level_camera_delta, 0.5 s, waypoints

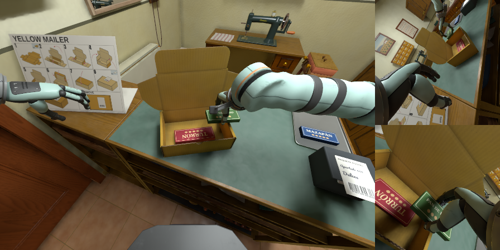R 113 333 316, 1 100 0, -8 0 100, 47, tips 12 8 104, 18 68 106, 3 68 105. L -303 256 256, 4 97 24, -82 17 -55, 52, tips 12 -7 105, 18 -71 105, 4 -72 105. Base. Head 0 40. Camera 448, 0 78 63, 100 0 0

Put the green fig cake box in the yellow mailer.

R413548489500494501486t500511499i500493499m500496499 L499500500500500500501t500500500i500500500m500500500 B500500500 E501500
